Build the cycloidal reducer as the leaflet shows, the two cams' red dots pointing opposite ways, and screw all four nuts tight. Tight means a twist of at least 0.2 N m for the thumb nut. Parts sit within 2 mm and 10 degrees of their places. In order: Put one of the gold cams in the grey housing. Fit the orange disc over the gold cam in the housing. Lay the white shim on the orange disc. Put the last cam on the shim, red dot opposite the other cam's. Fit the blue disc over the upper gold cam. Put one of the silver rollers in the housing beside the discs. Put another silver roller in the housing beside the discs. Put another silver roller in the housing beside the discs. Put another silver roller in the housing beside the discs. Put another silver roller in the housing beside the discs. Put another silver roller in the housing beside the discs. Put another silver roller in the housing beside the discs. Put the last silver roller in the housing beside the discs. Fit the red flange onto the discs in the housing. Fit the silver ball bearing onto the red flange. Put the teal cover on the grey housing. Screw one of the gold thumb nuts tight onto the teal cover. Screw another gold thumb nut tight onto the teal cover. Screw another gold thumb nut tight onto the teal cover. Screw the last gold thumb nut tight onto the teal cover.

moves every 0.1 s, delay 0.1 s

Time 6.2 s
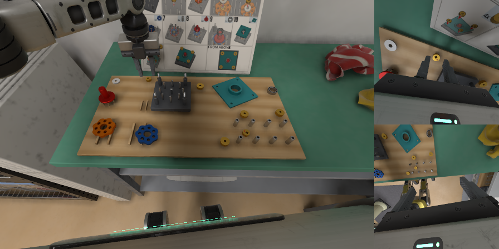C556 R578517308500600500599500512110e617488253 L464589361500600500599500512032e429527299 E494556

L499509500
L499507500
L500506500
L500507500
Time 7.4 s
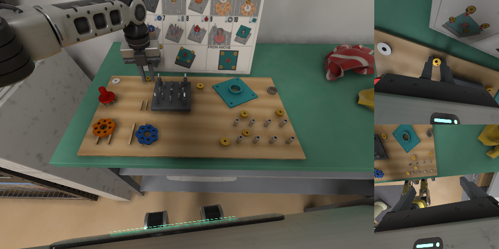C556 R578517308500600500599500512110e617488253 L464595361500600500599500511019e429530299 E494556

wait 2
L502492498500498500500
L505483495500495500500
L509470491500491500500
L513462488500487500500e496477499
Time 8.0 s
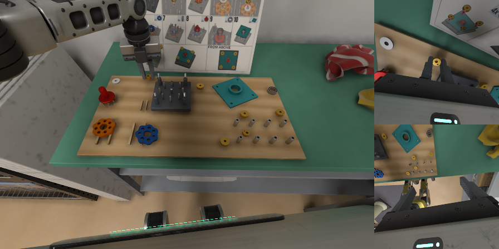C556 R578517308500600500599500512110e617488253 L465590360500600500599500516019e428528299 E494556

L516465486500484500500e498478499
L517476484499483500500e499483498
L518488483499482500500e500491499
L518496483500482500500
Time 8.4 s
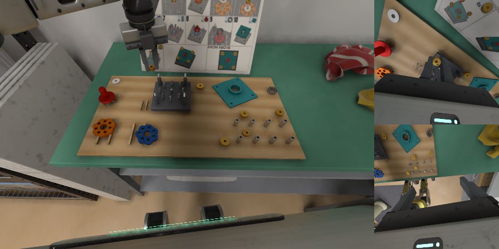C556 R578518308500600500599500512110e617488253 L471578355500600500594500535019e426520298 E494556

L518500484500482500500
L517501484500482499500
L518503484500482499500
L517506484500483500500
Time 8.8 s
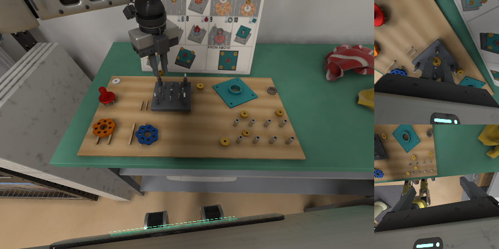C556 R578518308500600500599500512110e617488253 L480578347500600500579500562019e427519298 E494556

L517511485500484500500
L515514486500485500500
L511512489499489500500
L507508494500493499500
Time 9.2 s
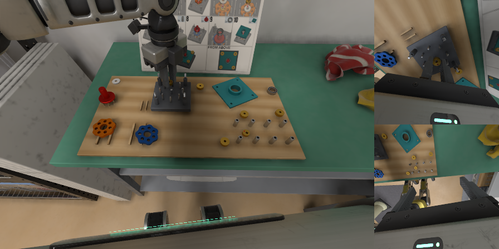C556 R578518308500600500599500512110e617488253 L487582340500600500563500578019e428520298 E494556

hold
L500501499500499500500
hold
hold
hold
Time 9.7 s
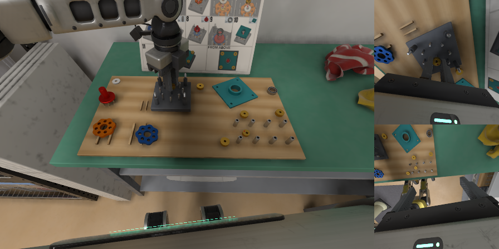C556 R578518308500600500599500512110e617488253 L488584339500600500559500581019e429521299 E494556

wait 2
L500502500e501497500
L500505500
L500507500
L500507500
L500507500
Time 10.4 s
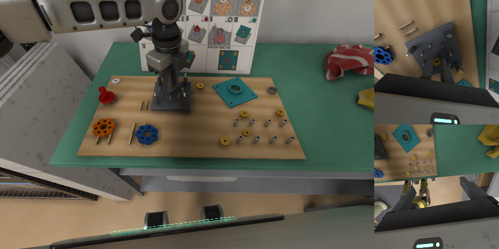C556 R578518308500600500599500512110e617488253 L488585339500600500559500581019e429521299 E494556

L500508500
L500509500
L500508500
L500507500
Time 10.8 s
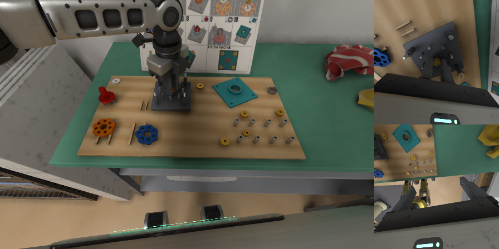C556 R578518308500600500599500512110e617488253 L488588339500600500559500581019e429523299 E494556

L500505500
hold
hold
L500500500
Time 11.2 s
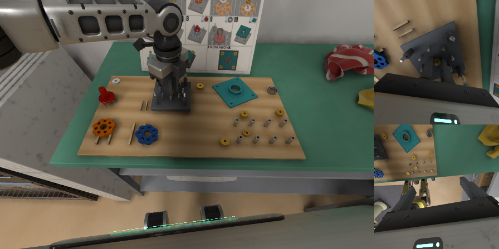C556 R578518308500600500599500512110e617488253 L488590339500600500559500581019e429524299 E494556

hold
L500500500500500500515
L500500500500500500507
hold
hold
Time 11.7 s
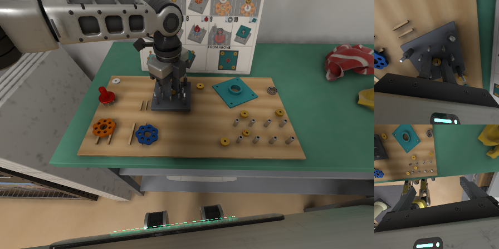C556 R578518308500600500599500512110e617488253 L488591339500600500559500581026e429524299 E494556

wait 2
L500493500
L500483500
L499469499
L496460498500502500500
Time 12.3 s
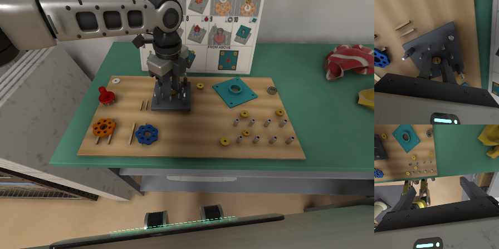C556 R578518308500600500599500512110e617488253 L488587339500600500559500581026e429523299 E494556

L489463493500505500500e487478494
L481473487500509500540
L472487482500513500540
L466498478499517500536
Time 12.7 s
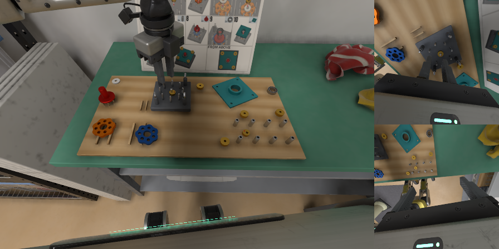C556 R578518308500600500599500512110e617488253 L483573336500600501565499576037e423515296 E494556

L462508475499519501500
L461514474500519501500
L462518474500518500500
L462519475499518500500e463508475
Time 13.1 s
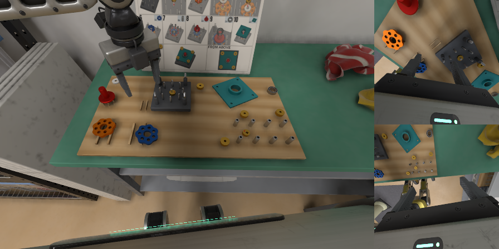C556 R578517308500600500599500512110e617488253 L468575326500600501583500556073e406516289 E494556

L462521475499518500500e466507473
L462520475499518500500
L464519476500517501500
L468517479500516501500
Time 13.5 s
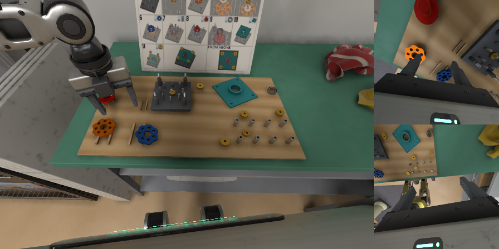C556 R578518308500600500599500512110e617488253 L452583315500600500595499532073e391520277 E494556

L477513484499512500500
L486507490499507500500
L494503496
L498501499
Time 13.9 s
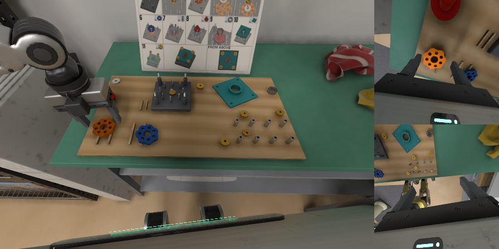C556 R578517308500600500599500512110e617488253 L442588308500600500599500516073e383523267 E494556

hold
L500500500500500500500
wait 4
L499504500
L499507500
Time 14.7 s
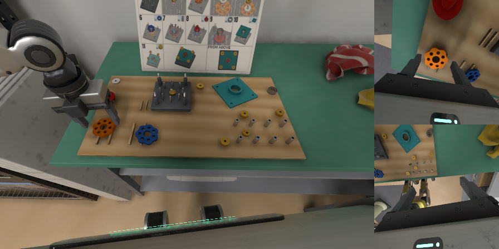C556 R578518308500600500599500512110e617488253 L441589308500600500599500514073e383523267 E494556

L499508500
L500507500
L500506500
L500505500
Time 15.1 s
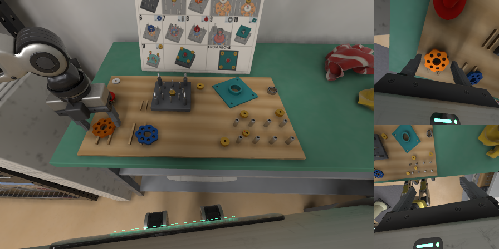C556 R578518308500600500599500512110e617488253 L441592308500600500599500514073e383525267 E494556

hold
hold
L500500500500500500460
L500500500500500500460
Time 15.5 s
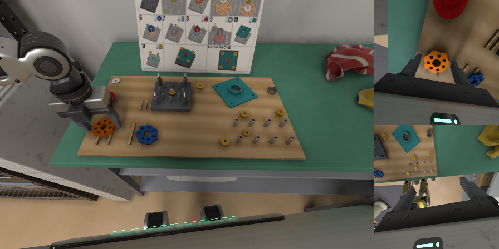C556 R578518308500600500599500512110e617488253 L441593308500600500599500514073e383525267 E494556

L500500500500500500460
L500500500500500500490
L500500500500500500490
L500500500500500500490
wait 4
L501497501
L504493503500498500500
L511487508500493500500
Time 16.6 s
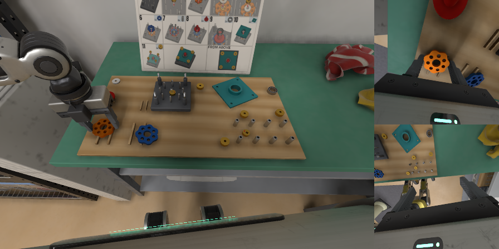C556 R578518308500600500599500512110e617488253 L441593308500600500599500514061e383525267 E494556

L518482513500488500500
L528479519500482500500e522487526
L535478523500478500500
L538478525500477500500
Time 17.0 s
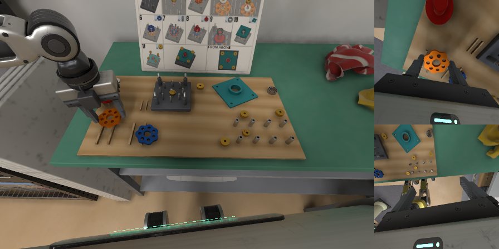C556 R578517308500600500599500512110e617488253 L448586313500600500595500531061e388522274 E494556

L538479526500477500500
L538480526501476500500
L538482526501476500500
L538488525500476500500
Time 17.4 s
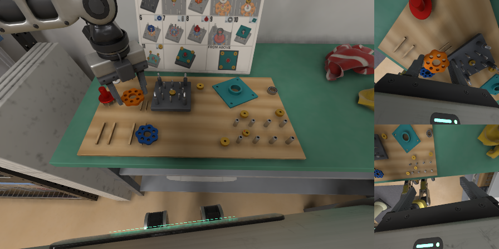C556 R578517308500600500599500512110e617487253 L464577324500600500579500562061e403517287 E494556

L538496525500476500500e541495519
L535510524501478500500
L531520522501480500500
L523524516501485499500
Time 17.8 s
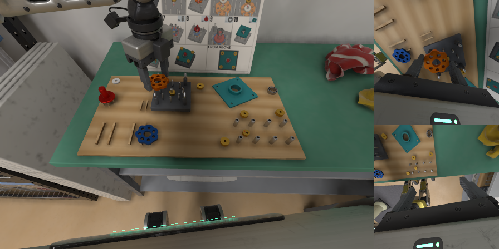C556 R578517308500600500599500512110e617487253 L480575335500600499553501585061e420516296 E494556

L514520510501491499500
L506512505
L502504501500499500500
hold
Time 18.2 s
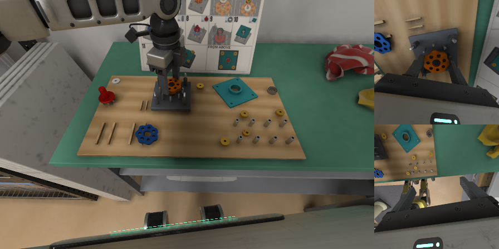C556 R578517308500600500599500512110e617487253 L487583340500600500539500592061e429521299 E494556

hold
L499500500
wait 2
L499500500
hold
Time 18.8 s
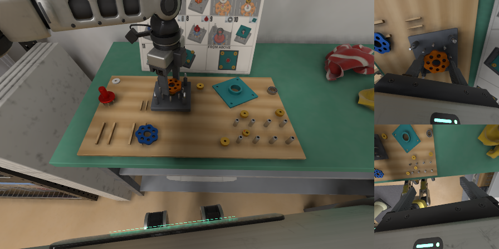C556 R578517308500600500599500512110e617487253 L487583340500600500539500592061e429521299 E494556

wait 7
L501500500
hold
hold
hold
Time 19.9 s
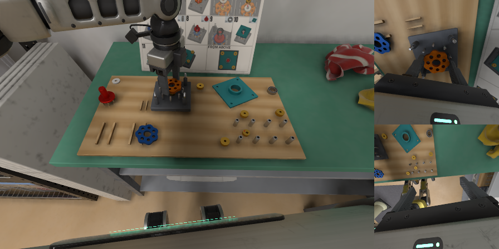C556 R578517308500600500599500512110e617487253 L487583340500600500539500592061e429521299 E494556

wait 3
L500501499
L500502499
L500504499
L500506500
L500509500
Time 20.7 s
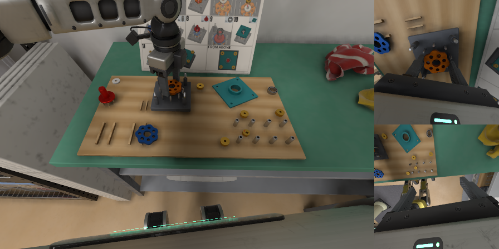C556 R578517308500600500599500512110e617487253 L487584339500600500539500592061e428521299 E494556

L500511500
L500510500
L500506500
L500502500
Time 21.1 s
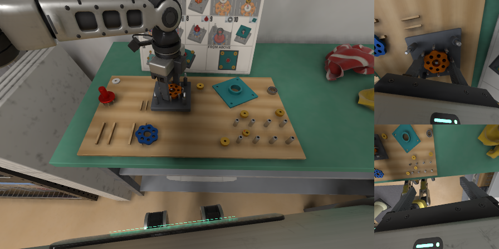C556 R578517308500600500599500512110e617487253 L487589340500600500539500592061e429523299 E494556

hold
hold
L500501500
hold
L501501501
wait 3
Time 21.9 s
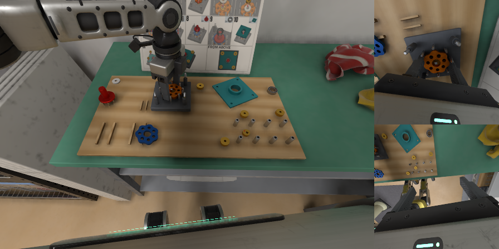C556 R578517308500600500599500512110e617488253 L487589340500600500539500592061e429524299 E494556

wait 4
L500500499
L500503499
L500506499
hold
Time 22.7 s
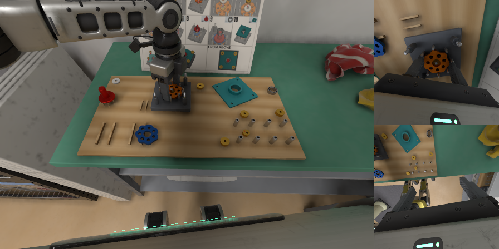C556 R578517308500600500599500512110e617487253 L487589340500600500539500592061e429524299 E494556

hold
hold
L500500500500500500514
L500500500500500500506
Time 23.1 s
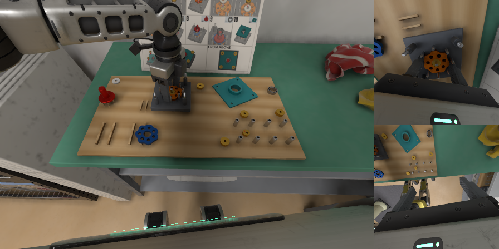C556 R578517308500600500599500512110e617487253 L487591340500600500539500592061e429525299 E494556

hold
hold
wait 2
L500496500
L500490500e501490500
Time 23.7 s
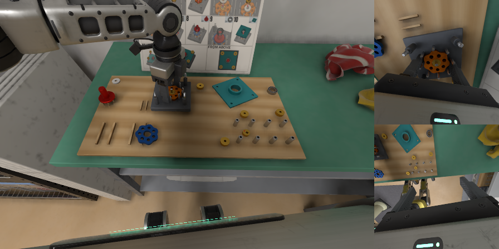C556 R578517308500600500599500512110e617487253 L487591340500600500539500592067e429525299 E494556

L500480500e499487499
L499473500e497486498
L494474502500499500500e496487498
L488480505500498500500
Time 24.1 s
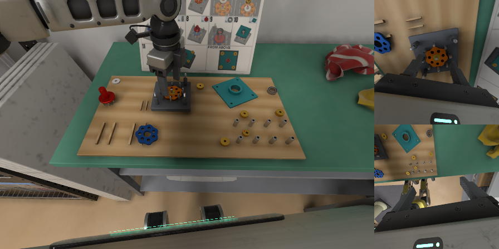C556 R578518308500600500599500512110e617488253 L487582340500600500539500592067e428520298 E494556

L476489509500497500500
L466496513500495500473
L458499516500494500500
L455500517500493500500
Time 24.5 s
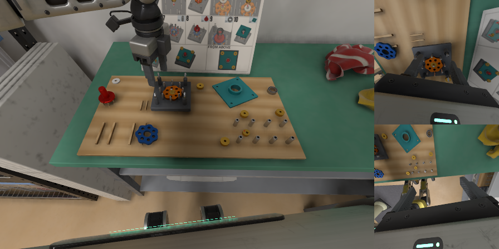C556 R578517308500600500599500512110e617487253 L478577343500600500535500594064e422518297 E494556

L454501517500493500500
L453503518500493501500e484502494
L453510518500494501500e486503494
L455518518500494500500
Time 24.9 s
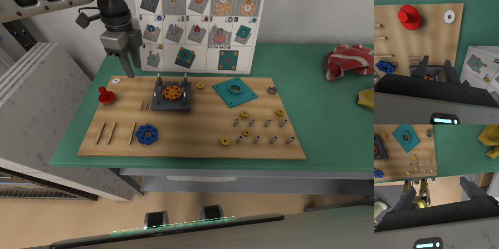C556 R578517308500600500599500512110e617488253 L456578351500600500524500597040e414519293 E494556

L457526516500494500500
L461529515500494500500
L471523511500496500500
L483515507501497501500
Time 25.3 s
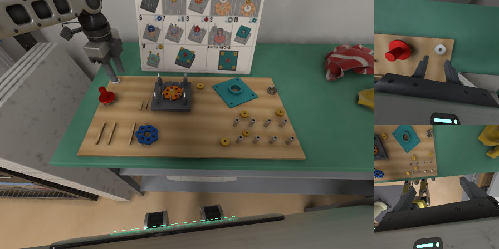C556 R578518308500600500599500512110e617488253 L438589358501600499515501599040e410525292 E494556

L493506503
L498502501
hold
L500500500
hold
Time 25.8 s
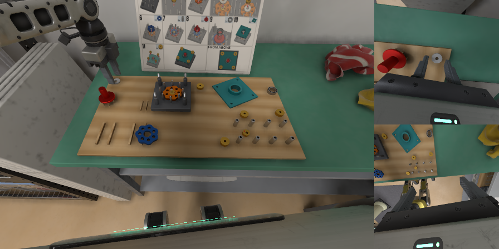C556 R578518308500600500599500512110e617488253 L435592359500600500514500599040e410527292 E494556

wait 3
L500503500
L499507501
L499509501
L500508501
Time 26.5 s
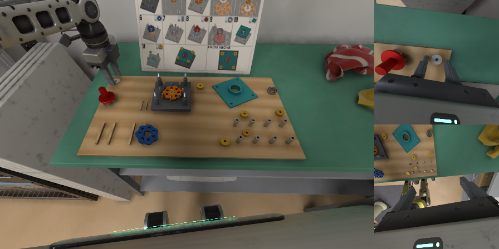C556 R578518308500600500599500512110e617488253 L435594359500600500514500599040e410528292 E494556

hold
L500501500
L500500500500500500460
hold
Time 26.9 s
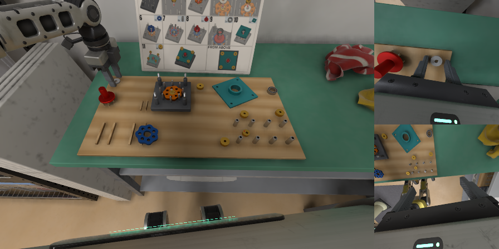C556 R578518308500600500599500512110e617488253 L435595359500600500514500599039e410529292 E494556

hold
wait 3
L501497499
L505492498
L514485494
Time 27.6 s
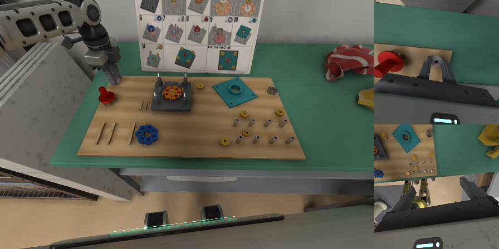C556 R578518308500600500599500512110e617488253 L435594359500600500514500599025e410529292 E494556

L526479490e501485500
L538477485e505482502
L547479482
L550486480
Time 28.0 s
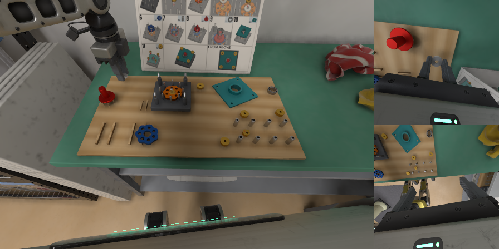C556 R578517308500600500599500512110e617487253 L448586354499600501514499599025e411523292 E494556

L551492481
L552497480
L552499480
L548500481e524496508
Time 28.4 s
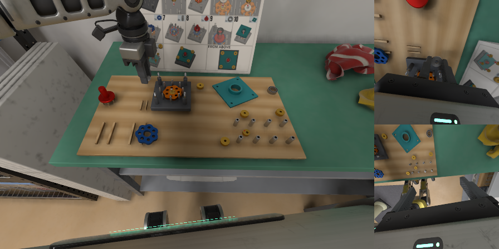C556 R578517308500600500599500512110e617487253 L470582346499600500514500599025e418520295 E494556

L542501484
L540502484
L521503492
L508502497500500499500
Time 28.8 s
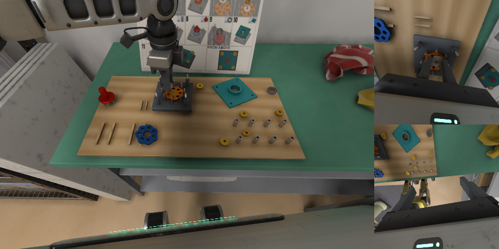C556 R578518308500600500599500511110e616488253 L485584341499600500515500599025e427521300 E494556

hold
hold
hold
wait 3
L503503500504500499500
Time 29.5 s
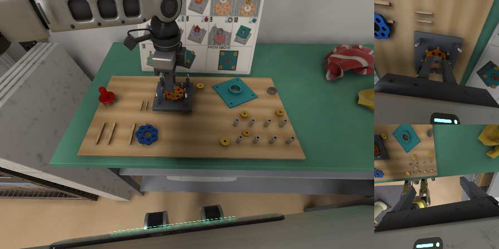C556 R578518308500600500599500512110e617488253 L487584339500600500514500599025e428520299 E494556

L506505500508500497500
L504504499
L501503500502500499500
L500505500
